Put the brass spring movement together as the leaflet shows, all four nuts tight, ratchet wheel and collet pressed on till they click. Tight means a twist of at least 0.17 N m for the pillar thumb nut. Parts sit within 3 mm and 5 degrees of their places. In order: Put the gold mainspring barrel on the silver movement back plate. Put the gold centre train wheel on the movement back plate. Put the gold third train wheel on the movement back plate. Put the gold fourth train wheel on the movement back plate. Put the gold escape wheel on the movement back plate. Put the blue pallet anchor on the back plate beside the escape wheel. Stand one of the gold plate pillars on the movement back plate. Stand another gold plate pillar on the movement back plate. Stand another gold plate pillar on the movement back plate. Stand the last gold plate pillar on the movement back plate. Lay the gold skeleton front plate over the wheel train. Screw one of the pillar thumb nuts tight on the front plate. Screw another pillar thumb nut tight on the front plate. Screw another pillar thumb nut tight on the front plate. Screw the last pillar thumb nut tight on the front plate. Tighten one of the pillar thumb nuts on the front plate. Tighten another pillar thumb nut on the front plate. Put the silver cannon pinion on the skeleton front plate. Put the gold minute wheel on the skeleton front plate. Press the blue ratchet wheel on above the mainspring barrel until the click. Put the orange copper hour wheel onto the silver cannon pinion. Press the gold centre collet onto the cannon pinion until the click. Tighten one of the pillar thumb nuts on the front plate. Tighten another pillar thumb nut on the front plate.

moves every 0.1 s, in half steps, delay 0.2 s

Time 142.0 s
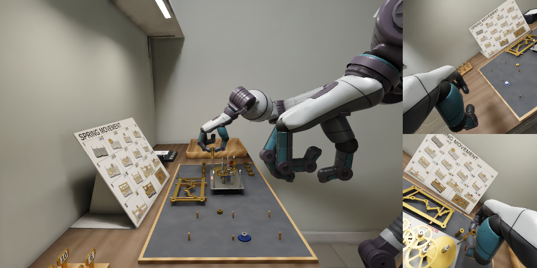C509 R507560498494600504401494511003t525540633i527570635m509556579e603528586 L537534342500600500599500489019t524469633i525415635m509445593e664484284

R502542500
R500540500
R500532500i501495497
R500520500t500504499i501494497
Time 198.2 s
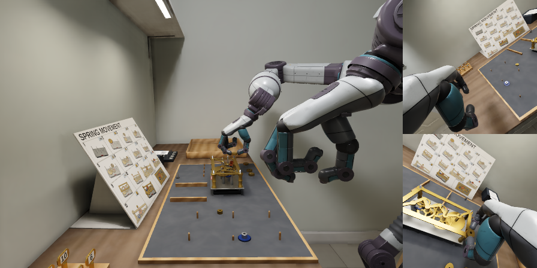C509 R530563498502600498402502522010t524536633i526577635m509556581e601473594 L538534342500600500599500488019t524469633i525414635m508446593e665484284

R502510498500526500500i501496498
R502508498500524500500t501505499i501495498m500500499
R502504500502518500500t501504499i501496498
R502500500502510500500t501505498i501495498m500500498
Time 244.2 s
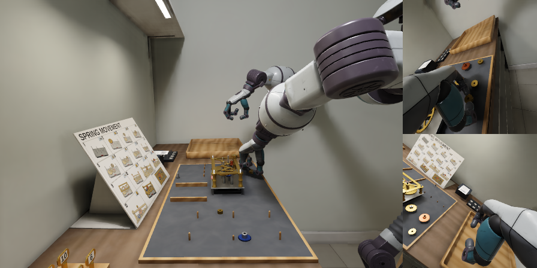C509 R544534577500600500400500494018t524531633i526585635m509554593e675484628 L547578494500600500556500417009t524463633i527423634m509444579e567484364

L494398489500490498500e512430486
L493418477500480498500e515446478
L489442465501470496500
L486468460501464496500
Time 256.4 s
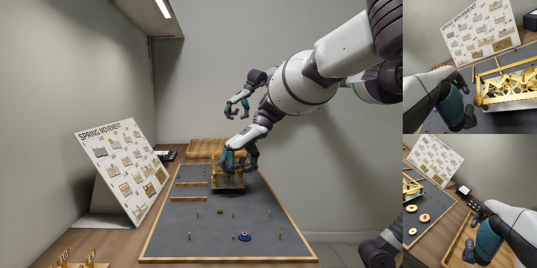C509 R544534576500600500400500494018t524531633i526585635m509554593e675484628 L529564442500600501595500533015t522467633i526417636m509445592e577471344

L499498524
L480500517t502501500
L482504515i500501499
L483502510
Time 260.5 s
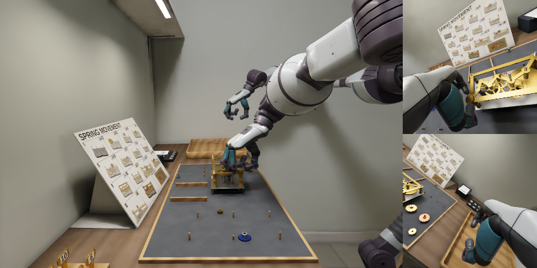C509 R545534577500600500400500494018t524531633i526585635m509554593e675483628 L529564448500600500595500532016t524467633i526417635m509445592e574472349

Lt500499500i500502500
L500504502t500495500i500505500
L501506504
Li501505500
Lt500503500i500505500
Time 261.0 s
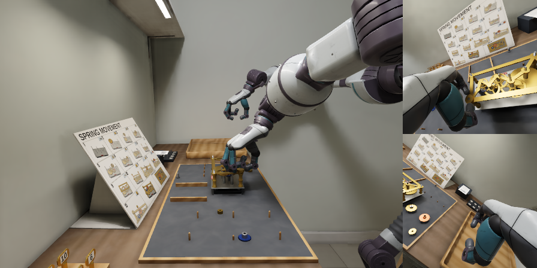C509 R545534577500600500400500494018t524531633i526585635m509554593e675483628 L529565449500600500595500532011t524464634i526421635m509445592e574473349

Lt501499498i501503498
Lt502490495i502510494m500500497
Lt502481492i503517490m500501496
L500500502t502481492i503518491
Lt502480492i504519491m500500496
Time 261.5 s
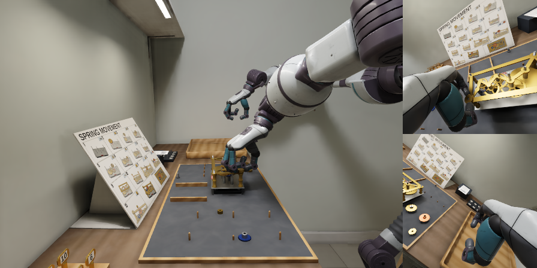C509 R544534577500600500400500494018t524531633i526585635m509554593e675484628 L529565449500600500595500532008t524463632i527424634m509445591e574473350

Lm500500496
L500500500i503519490m500500496
Lm500500496
L498500502500506500500
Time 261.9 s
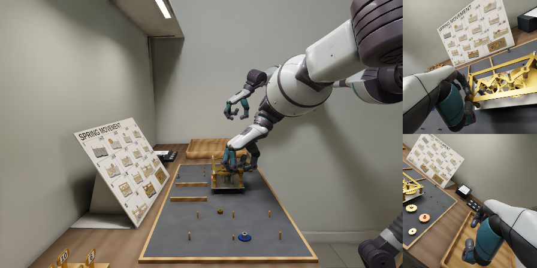C509 R545534577500600500400500494018t524531633i526585635m509554593e675483628 L529565448500600500595500533005t521461632i534426634m509446586e574473349

L498500502500526500500t507482492m500500496e510492484
L498500500500546500500
L498500500500558500500t509482492i497518490m500499497e528490454
L498500500500560502500
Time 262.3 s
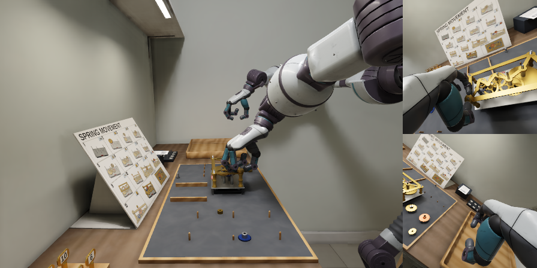C509 R545535577500600500400500494018t524531633i526585635m509554593e675484628 L529565449500600500598500520004t520460632i534426634m509446581e576472345

L498500502502560502500e530490455
L498502502502560500500
L498500502502560500500
L498500500502558500500e520486471
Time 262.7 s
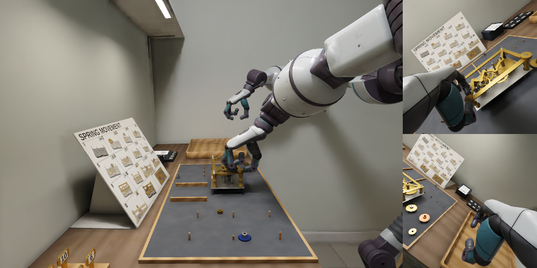C509 R544534577500600500400500494018t524531633i526585635m509554593e675483628 L528565449500600499597500476006t524462633i529425635m509445579e582469336

L500500502502558500500
L500500502502556500500
L500500502502534500500e504478501
L500500500502512500500
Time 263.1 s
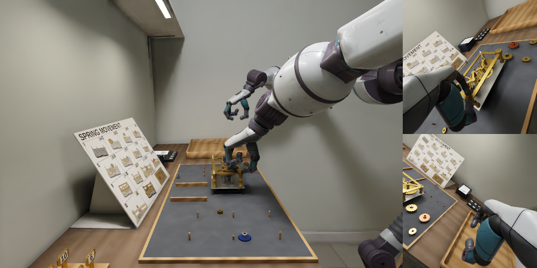C509 R544534577500600500400500494018t524531633i526585635m509554593e675484628 L528565449499600499577500436006t524462632i529425635m509445579e585465333

hold
hold
L502500502500516498500e498472512
L502500502500532498500e495456523
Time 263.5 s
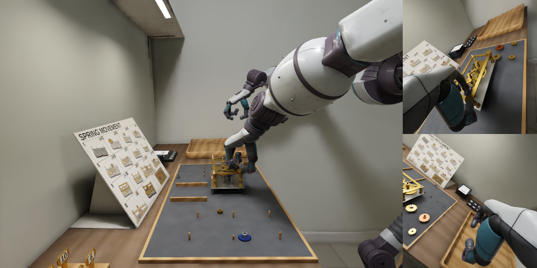C509 R544534577500600500400500494018t524531633i526585635m509554593e675484628 L528565449499600500570500428007t525462632i529425635m509445579e586463333

L500500502500538500500
L500500502500540500500e499516494
L500500500500532500500
L500500500502516500500t505480491m500499499
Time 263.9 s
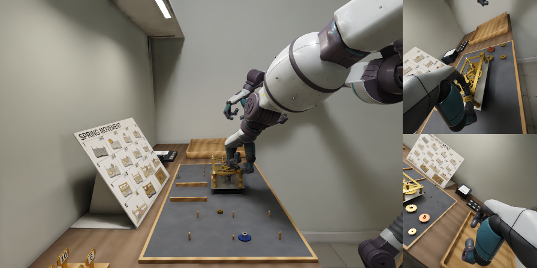C509 R544535577500600500400500494018t524531633i526585635m509554593e675484628 L528565449500600499552500414007t525462632i529425635m509445579e585459335

hold
hold
L502500502500520500500e500548484
L500500502500540500500e502590473
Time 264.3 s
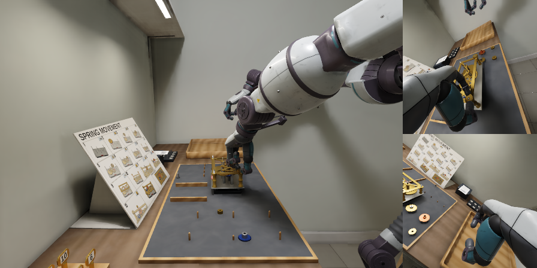C509 R544534577500600500400500494018t524531633i526585635m509554593e675484628 L527565449500600500542500409007t526462632i529425635m509444578e585462334

L500502500500548500500e496600486
L500500500500544500500
L502500500500526500500
hold
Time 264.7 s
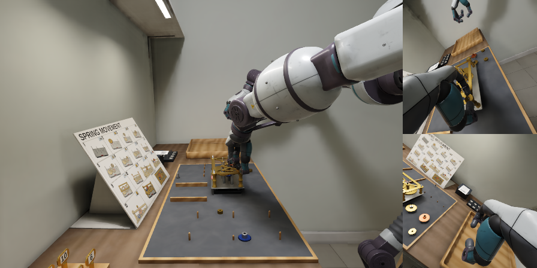C509 R544534577500600500400500494018t524531633i526585635m509554593e675484628 L527565450499600500515500401007t526462632i529425635m509444578e584479331

hold
hold
L502500500500530498500
L502502502500562498500
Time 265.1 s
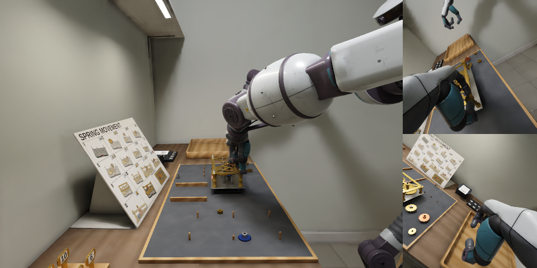C509 R544534577500600500400500494018t524531633i526585635m509554593e675484628 L527565450499600500508500400007t527462633i529424635m509444578e584481332

L502502502502558500500
L502500500500528500500e488512518
hold
hold
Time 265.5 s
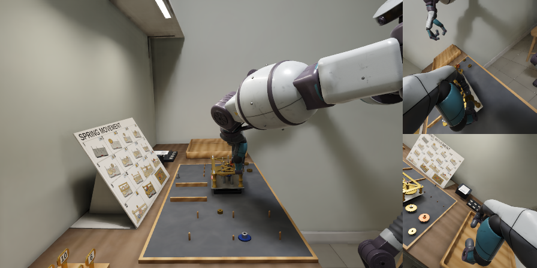C509 R544535577500600500400500494018t524531633i526585635m509554593e675484628 L528565450500600501474501403007t527462632i529424635m509444578e581488336

L502500498500500500500
hold
hold
L502502500500538500500
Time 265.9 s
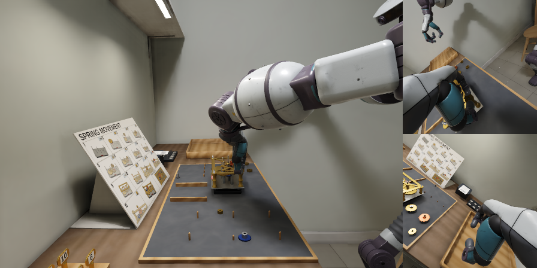C509 R544535577500600500400500494018t524531633i526585635m509554593e675484628 L528565450500600500473500404007t527462633i529424635m509444578e580488337

L502502500500570500500e466520557
L502502500500554498500
hold
L502500498
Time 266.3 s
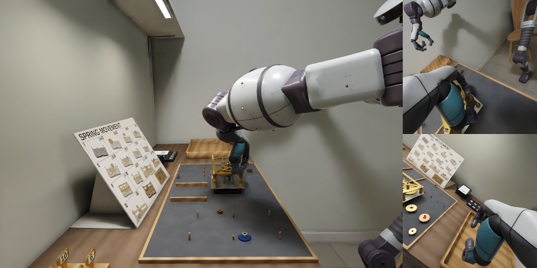C509 R544534577500600500400500494018t524531633i526585635m509554593e675483628 L528565451500600501445501416007t527461633i529424635m509444578e576491344

L502500498498500500500
L502500498498506500500
L502502498498538500500
L504502499500568500500e470504559
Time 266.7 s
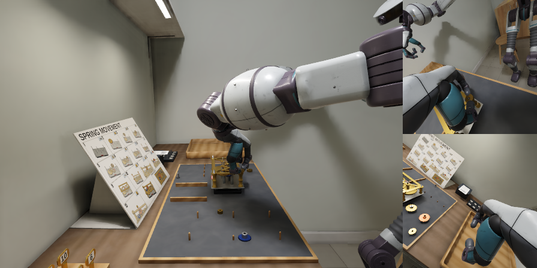C509 R545534577500600500400500494018t524531633i526585635m509554593e675483628 L528565451500600500442500419007t527461633i529424635m509444578e575491346

L502500500500552500500
L500500498498520500500
hold
L501500496
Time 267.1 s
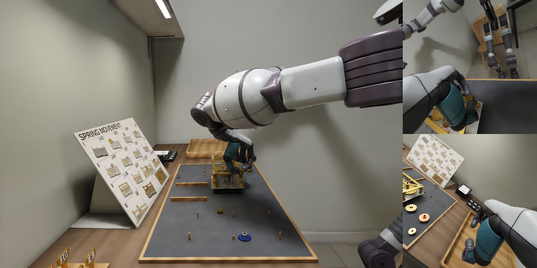C509 R544535578500600500400500494018t524531633i526585635m509554593e675484628 L528565451500600501418501443007t529461632i529424636m509444578e571491354

L501502496498506500500
L502502498498540500500
L502502498500568500500e476498560
L500502500500552500500t501482492i502520488
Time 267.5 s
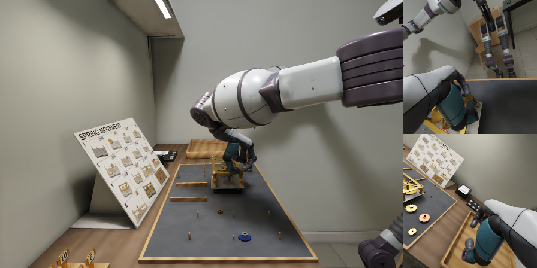C509 R544534577500600500400500494018t524531633i526585635m509554593e675484628 L528565451500600500415500447007t528461632i529424636m509444578e570492357

L498502502
hold
hold
L498502502498540500500
